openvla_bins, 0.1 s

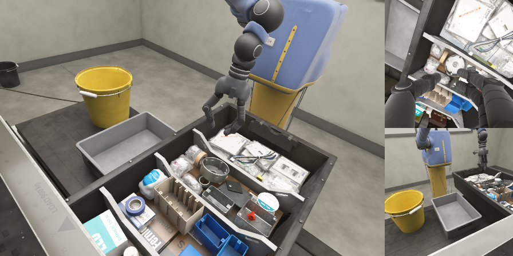R 95 -8 760, -24 84 49, 95 32 -8, 34, tips 0 -29 176, 15 27 178, -15 27 178. Camera 769, 10 -77 -62

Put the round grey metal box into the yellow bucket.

122 141 133 130 116 123 57 128 128 128 128 128 128 128 128 128
